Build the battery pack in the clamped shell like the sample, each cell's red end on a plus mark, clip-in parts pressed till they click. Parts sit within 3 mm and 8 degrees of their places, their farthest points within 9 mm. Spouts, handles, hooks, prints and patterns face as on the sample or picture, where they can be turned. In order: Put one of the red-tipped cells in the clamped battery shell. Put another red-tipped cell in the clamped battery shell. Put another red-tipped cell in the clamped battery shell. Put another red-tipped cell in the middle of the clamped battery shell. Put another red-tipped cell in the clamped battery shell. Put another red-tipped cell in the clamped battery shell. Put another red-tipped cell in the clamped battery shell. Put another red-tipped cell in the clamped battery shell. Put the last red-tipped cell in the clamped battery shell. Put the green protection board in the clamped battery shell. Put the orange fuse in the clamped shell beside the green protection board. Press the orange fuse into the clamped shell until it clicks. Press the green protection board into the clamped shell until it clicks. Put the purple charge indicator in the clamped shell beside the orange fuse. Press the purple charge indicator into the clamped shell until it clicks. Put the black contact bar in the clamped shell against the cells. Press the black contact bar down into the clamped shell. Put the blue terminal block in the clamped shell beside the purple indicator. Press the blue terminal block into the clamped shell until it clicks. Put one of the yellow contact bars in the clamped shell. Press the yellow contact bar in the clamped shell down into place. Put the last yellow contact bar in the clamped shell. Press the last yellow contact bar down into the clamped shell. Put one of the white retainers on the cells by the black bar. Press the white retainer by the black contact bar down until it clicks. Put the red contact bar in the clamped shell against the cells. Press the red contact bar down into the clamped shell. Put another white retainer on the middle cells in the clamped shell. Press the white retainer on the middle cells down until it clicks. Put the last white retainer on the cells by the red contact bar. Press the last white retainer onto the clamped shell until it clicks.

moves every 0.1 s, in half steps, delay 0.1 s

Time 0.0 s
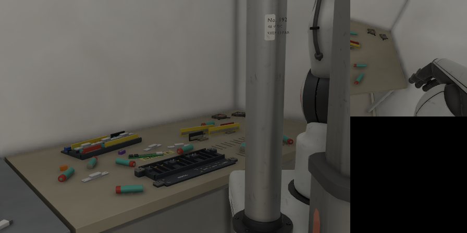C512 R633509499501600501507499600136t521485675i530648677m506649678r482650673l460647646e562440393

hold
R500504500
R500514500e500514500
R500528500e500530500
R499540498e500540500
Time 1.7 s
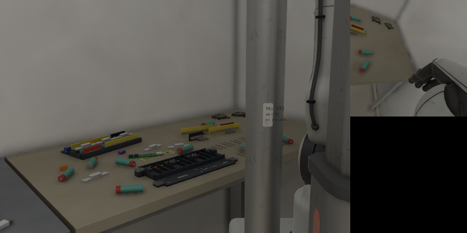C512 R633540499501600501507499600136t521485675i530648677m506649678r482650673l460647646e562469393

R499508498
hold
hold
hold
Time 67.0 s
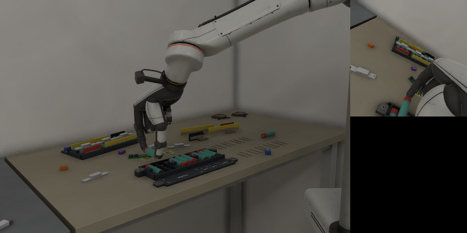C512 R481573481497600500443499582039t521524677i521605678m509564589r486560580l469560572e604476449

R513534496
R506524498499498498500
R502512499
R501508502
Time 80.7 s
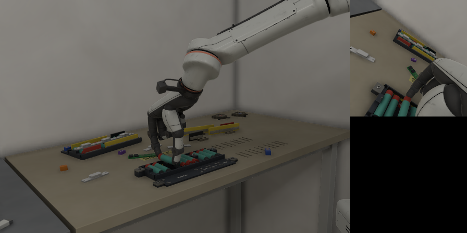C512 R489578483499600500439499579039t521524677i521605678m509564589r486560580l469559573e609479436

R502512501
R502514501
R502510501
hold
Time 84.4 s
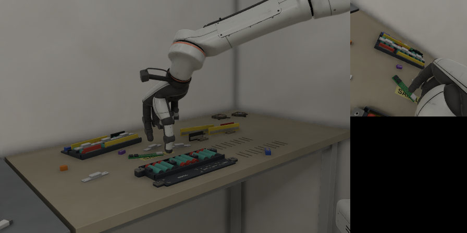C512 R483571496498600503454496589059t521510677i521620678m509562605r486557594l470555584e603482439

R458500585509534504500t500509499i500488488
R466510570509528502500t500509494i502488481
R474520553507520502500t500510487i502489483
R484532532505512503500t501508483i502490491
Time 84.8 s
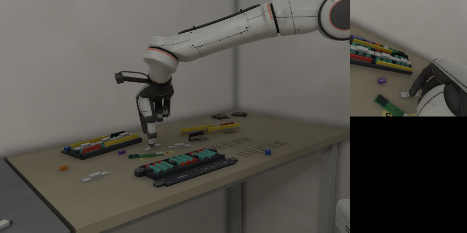C512 R475573513498600508475492597038t522523673i523603662m509562605r486557594l470555584e588493445

R494540514t500503491i501491497
R501534502502502501500t501505490i500497499
R502518499t502509494i501497500
R501506498t501509496i500499500
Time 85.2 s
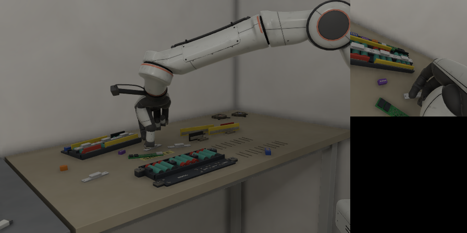C512 R473581517497599510479490597025t523531657i524594656m509562605r486557594l470555584e583498448

Rt499499503i500497499m500500499r500500499l500501499
Rt500496500i500499500m499500500r500501500l500501500
Rt501501498r500501500
Rt500498499m500500501l500500501
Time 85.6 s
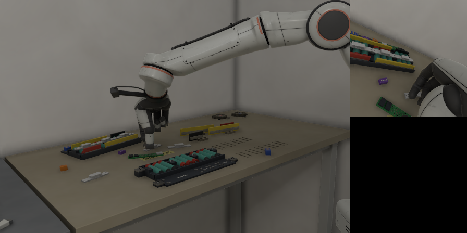C512 R473581517497599510479490597022t523534656i524592656m509562605r486557594l470556584e583498447

Rt500503498i500497499m500500499r500500498l500500499
R502502499t501503500i500499500m500500501r500499500l500499500
R502514499t501506499i500498499m500500499r500500499
R502522499t501503500i500501500m500500501r500500501
R502524499t500501500i500500499
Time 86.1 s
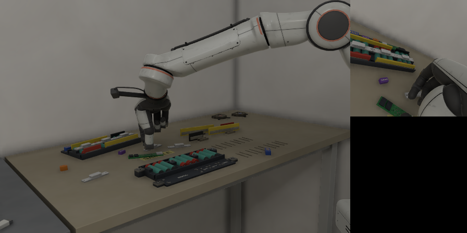C512 R473583517497599510479490597017t524538655i525591656m509561605r486557593l469555584e583498448

R502522499t500502499i500498499m500501499r500500499l501501499
R502524499t500504498i500495498m500500495r500500496l501501496
R502520499t500501500i500501501m500500501r500500501l501500500
R502514499m500500503r500500502
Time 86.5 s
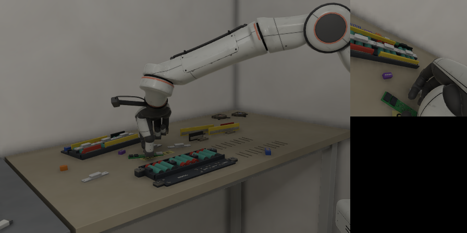C512 R473588516497599510479490597013t524541654i525590655m509562603r486557592l470556583e582500448

R502510499
Rl500500501
hold
hold
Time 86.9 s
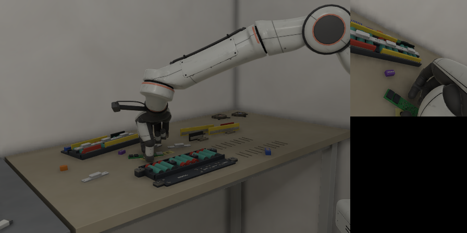C512 R473591516497599510479490597015t524541654i525593657m509562605r486557594l470555585e581500448

hold
R502502501t500499501
R502504501
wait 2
Rt500505501i500495500
hold
Ri500495500
Rt500502500i500495500
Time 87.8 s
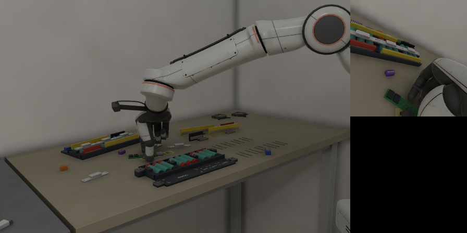C512 R473591516497599510479490597009t524545654i525589657m509562605r486557594l470555585e581500448

Ri500495500
Rt500502500i501494500
Rt500503500i500500499
Rt501500500i500498499m500500499
Rt501502499i501496498m500500496r500500496l500501497
Rm500499495l501500496
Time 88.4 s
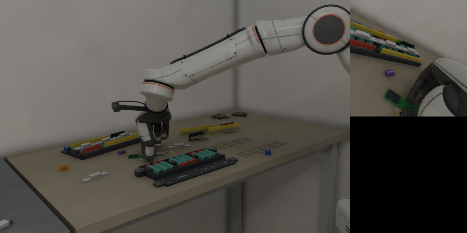C512 R473591517497599510479490597006t524546654i525585657m509562605r486557594l470555585e581500448

R502498499t500503499i500495498m500500495r500500496l501501496
R502492499i500496498m500500495r500500496l501501496
R502476499t500504499m500500496r500500496
R501452498m500500496r500501496l500501497
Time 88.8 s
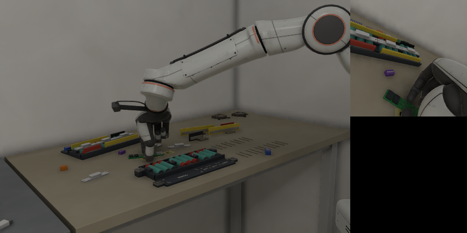C512 R473591517497599510479490597006t524545654i525583656m509562599r486557589l470557580e581500448

R509442487502496499500m500500496r500501496l500501497
R517446472502492499500
R530462452504488501500m500501497r499501497l500501497
R543480433505482503500
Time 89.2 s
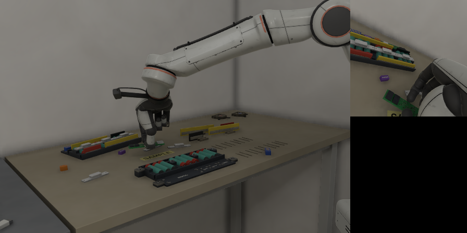C512 R475580514497599511476489597005t524546654i525583656m509561594r486558584l470558576e586495446

R551494418507478502500
R554498413507478502500i501497499m500501499r500502499
R555500411505476503500
R556500413504476501500
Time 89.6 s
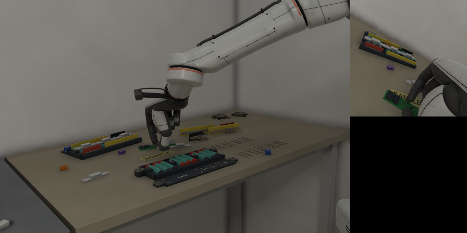C512 R484578497493598516462483591006t524546654i525583656m509563592r486559582l469559574e601483438

R555500415504478501500
R553500416505478503500
R548504428503480503500
R536510446501484502500
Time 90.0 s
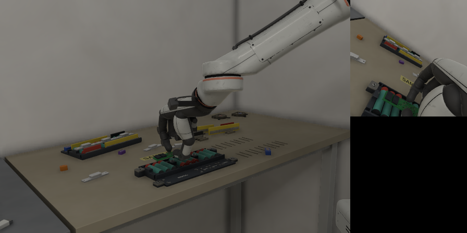C512 R496578478487597519447477582006t524546654i526584657m509563591r486560581l469559574e617476431

R522522467500490500500
R510534485
R503536497
R502524501498500499500
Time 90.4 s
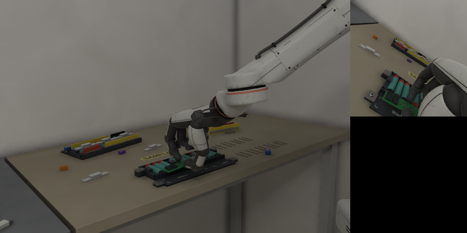C512 R501583470485597520441475577006t524546654i526584657m509563591r486560581l469559574e622475430

R502510501
hold
hold
hold
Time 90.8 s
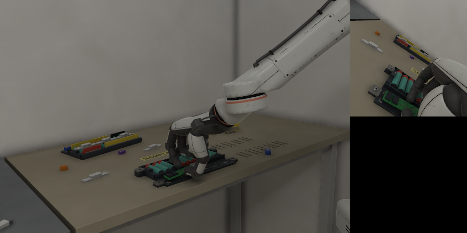C512 R501586470485597519441476577006t524546654i526584657m509563591r486560581l469559574e620475430

R502504501499504502500
R502508501495508506500
R502510499t501505499i500496499
R502508499
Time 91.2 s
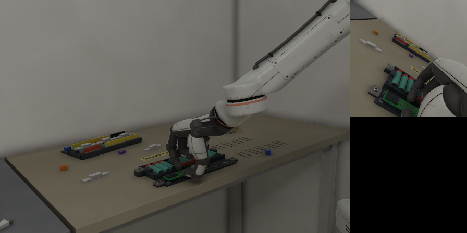C512 R501588470484597517444476580006t524546654i526584657m509563591r486560581l469559574e620475430

R502508499
R502506501
hold
R502502501500502500500
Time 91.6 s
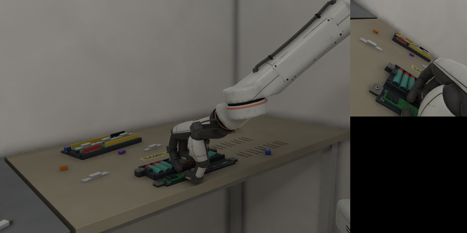C512 R501589469483597517444476579006t524546654i525584658m509563591r486560581l469559574e619476430

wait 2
Rt501503499i500496498
Rt500501500i500499500
Rt500499500i500501500
Rt500498500i500502500
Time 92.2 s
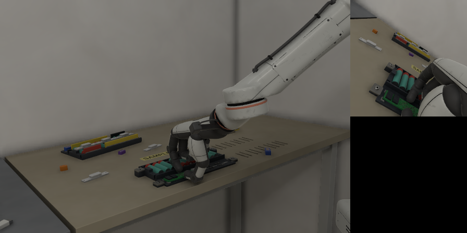C512 R501589469484597517445476580006t524546654i525584658m509563591r486560581l469559574e619476430

Rt500497500i500503500
Rt500497500i499504500
Rt500497500i499505501
Rt500497500i499505501
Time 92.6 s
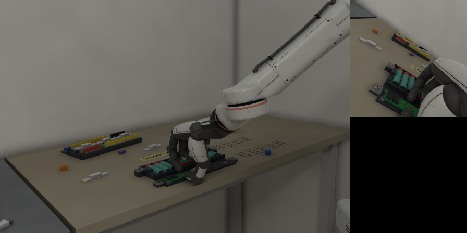C512 R501589469484597518445476580010t524544654i525586657m509563591r486560581l469559574e618476430

Rt500497500i499505501
hold
R501498502t500499500i499505502
R501482502t500501500
R501464502
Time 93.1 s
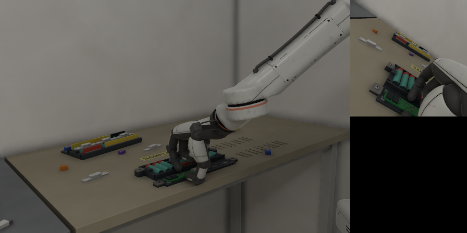C512 R501589469484597518445476580014t524541654i525588656m509563591r486560581l469559574e619476430

R501452502t500503500m500500502r500499501l500499501
R502454501i500499499m500499507r500498506l500500504
R502454499i500498498m500498510r500499506l500499505
R500456500m500499509r500499504
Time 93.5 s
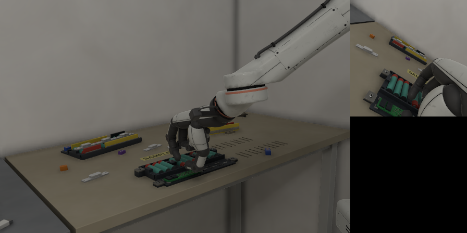C512 R501581470484597518445476580013t524543654i524592658m509563594r486559583l469558575e623474430

R500464500m500500506r500500503l500499502
R502474501i500499500r500500503l501498505
R502486501m500500503r500500503
Rr500500503l501499504
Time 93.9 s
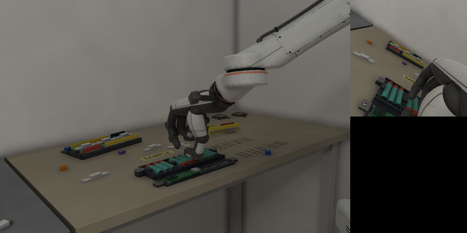C512 R501573469484597518445476580011t524544654i525591657m509562603r486558589l469556580e627474429

Rr500500503
R502498499r500499502
hold
Rt501496506i500504506m499500506
Rt500480518i498523519m498503527r500500501
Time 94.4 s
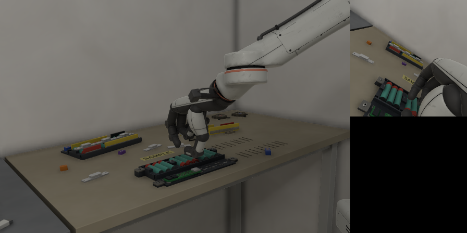C512 R501572469484597517445476580011t524544654i525590657m509561605r486557593l470555584e627474429

Rt501464522i501542520m497531558
Rt500456515i508545512m498577563
Rt499462503i506530501m500574539
Rt497478498i507514498m503547510
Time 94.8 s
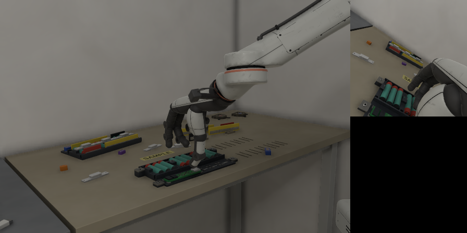C512 R501572469484597517445476580085t525507678i526634679m506594667r486557594l470555584e627474429

Rt497490498i504506499m503522500
Rt498496499
hold
B497504500
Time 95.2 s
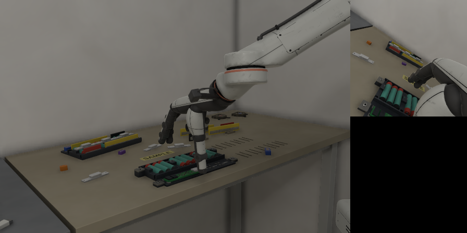C512 R501572469484597518445476580136t521485675i533649677m509648678r486557594l470555584e627474429

B489512500
B480522500
B472531500
B465538500
